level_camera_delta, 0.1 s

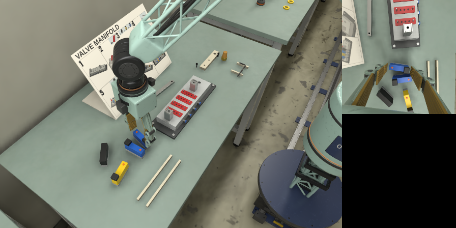R -110 789 547, 0 100 0, 69 0 -73, 87. Camera 1733, 0 78 63, 100 0 0

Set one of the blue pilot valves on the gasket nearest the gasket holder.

R500517500500500500500
